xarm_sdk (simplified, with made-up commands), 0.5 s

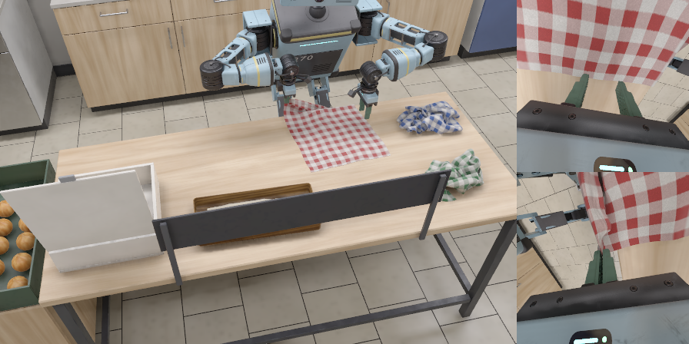R 290 -170 78, -21 1 -98, 98 -1 -21, 3. L 412 149 43, -2 1 -100, -100 -6 2, 48. Base. Camera 1966 -582 1386, -69 11 -71, 19 98 -3
right.set_servo_cartesian([290.3, -169.5, 78.2, -167.7, -0.4, 89.3])
right.set_gripper_position(21)
left.set_servo_cartesian([411.8, 148.6, 42.8, 179.1, 0.3, -86.8])
left.set_gripper_position(367)
base.move(0.0, 0.0, 0.0)

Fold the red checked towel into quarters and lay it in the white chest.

right.set_servo_cartesian([290.2, -169.4, 78.2, -167.7, -0.4, 89.3])
right.set_gripper_position(46)
left.set_servo_cartesian([413.0, 146.3, 37.6, 179.7, 0.1, -90.1])
base.move(0.0, 0.1, 0.0)
